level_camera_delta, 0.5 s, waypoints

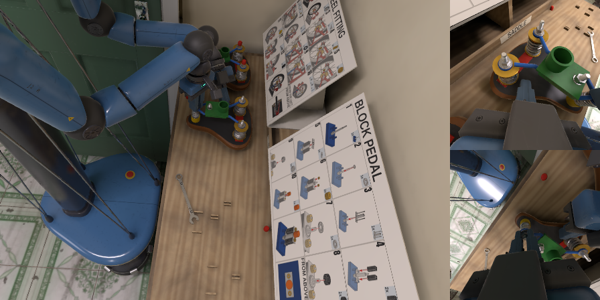R -9 743 611, 0 100 0, 67 0 74, 12. L 91 799 659, 35 68 -65, -88 1 -47, 0. Base. Camera 865, 9 85 52, 99 -11 0

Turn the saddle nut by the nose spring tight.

R500500500500621500488 L499504500501500501501 B500500500
